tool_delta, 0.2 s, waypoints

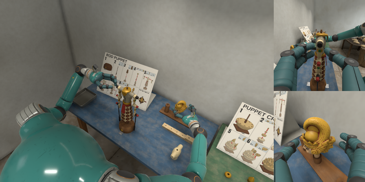R 330 879 780, -20 21 96, 98 0 20, 98, tips 0 -58 146, 12 57 147, -12 57 147. L -105 681 765, 85 -1 -53, -53 0 -85, 22, tips 0 20 145, 12 -19 146, -12 -19 146. Base. Camera 991, 3 69 73, 100 -4 0

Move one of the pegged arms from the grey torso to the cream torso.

R500500473500500499498t500503500i500498500m500498500 L500500500500500500501t500500500i500500500m500500500 B500500500
